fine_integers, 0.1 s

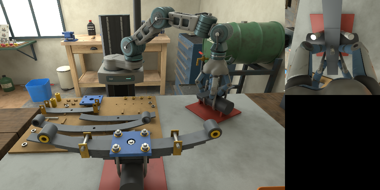R 498 498 115, 0 0 -100, 95 -31 0, 55, tips 0 -37 156, 36 0 156, 0 37 157, -37 0 156. Base. Camera 1218 165 487, -89 2 -46, 3 100 -2
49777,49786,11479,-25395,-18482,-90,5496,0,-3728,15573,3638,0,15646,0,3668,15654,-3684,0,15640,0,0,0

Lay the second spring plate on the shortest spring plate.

49777,49798,11167,-25375,-18462,-22,5806,0,-4028,15573,3938,0,15646,0,3968,15654,-3984,0,15640,0,0,6
